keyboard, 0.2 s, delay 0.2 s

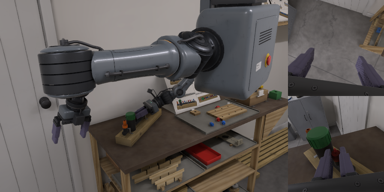R -70 584 1235, -86 33 -38, -41 0 91, 19. L -285 423 746, -34 94 8, 73 21 65, 94. Base. Camera 692, -2 36 93, 100 5 0

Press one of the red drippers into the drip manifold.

R> z11
